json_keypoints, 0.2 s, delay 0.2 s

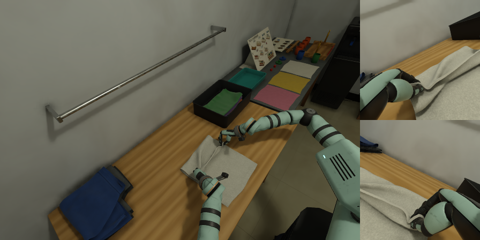R 699 -117 827, 10 41 -91, 99 0 11, 0, tips 11 30 103, 17 36 103, 4 38 104. L 666 109 821, 15 -41 -90, -99 0 -16, 0, tips 17 -58 97, 17 -71 108, 3 -39 101. Base. Camera 378 482 1644, 54 -50 -68, -74 -67 -9
{"right": {"points": [687.2, -165.5, 936.2, 689.2, -116.7, 826.2, 709.1, -116.7, 828.3], "thumb": [10.5, 30.1, 103.4], "index": [17.4, 35.9, 103.2], "middle": [4.3, 38.4, 103.8]}, "left": {"points": [648.2, 158.0, 929.6, 656.2, 109.1, 819.9, 676.0, 109.2, 823.1], "thumb": [17.4, -58.4, 96.9], "index": [16.9, -70.5, 107.7], "middle": [3.4, -38.8, 101.5]}, "base": [0.0, 0.0, 0.000]}

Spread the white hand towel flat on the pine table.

{"right": {"points": [689.5, -165.5, 941.1, 691.3, -116.8, 831.0, 711.1, -116.8, 833.1], "thumb": [16.3, 56.9, 90.1], "index": [14.0, 19.6, 93.1], "middle": [4.1, 30.0, 98.8]}, "left": {"points": [652.2, 157.9, 934.9, 660.0, 109.0, 825.1, 679.7, 109.1, 828.3], "thumb": [17.2, -68.8, 89.4], "index": [16.6, -63.1, 108.1], "middle": [3.8, -35.8, 100.0]}}
